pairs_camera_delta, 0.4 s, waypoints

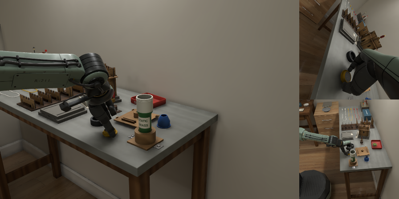R -131 92 870, 33 83 44, -38 -31 87, 24, tips 19 26 148, 20 85 150, 8 52 89, -13 48 79. Base. Camera 405, -1 -94 -34

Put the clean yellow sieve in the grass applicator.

position x=+0 y=+0 z=+0 rotation rx=-0.1 ry=+0.2 rz=-0.3 grip=-17 thumb thumb_x=+1 thumb_y=+5 thumb_z=-1 index index_x=+1 index_y=-6 index_z=-1 middle middle_x=+0 middle_y=+0 middle_z=-4 ring ring_x=+0 ring_y=+0 ring_z=-3 | base forward=+0 left=+0 turn_left=+0.0
